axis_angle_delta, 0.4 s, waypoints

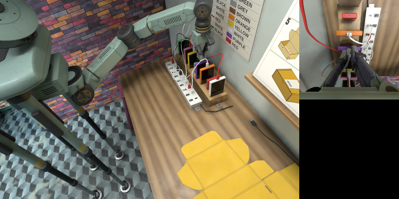R 851 -33 191, 1 4 -100, -100 -1 -1, 11. Base. Camera 503 -717 798, 3 66 -75, 94 -28 -20

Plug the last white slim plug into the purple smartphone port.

position: 0.0 0.0 -0.6; rotation: 0.83 0.55 -0.07 0.2; gripper: 0.2
base: 0.0 0.0 0.0
